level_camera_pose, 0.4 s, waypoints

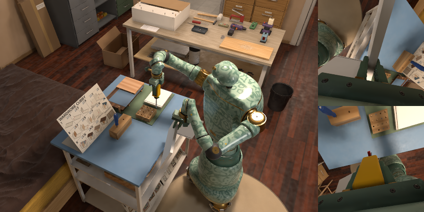R -18 1181 1384, -2 100 1, 49 1 87, 42. L 106 1297 1175, -31 95 7, -93 -32 18, 16. Base. Camera 1562, 0 69 72, 100 0 0
R496795596498600501549501587042 L527824544469595507407468518016 B500500500

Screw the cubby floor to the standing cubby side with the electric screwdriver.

R496795596498600500549501587001 L526824540477597497405477481000
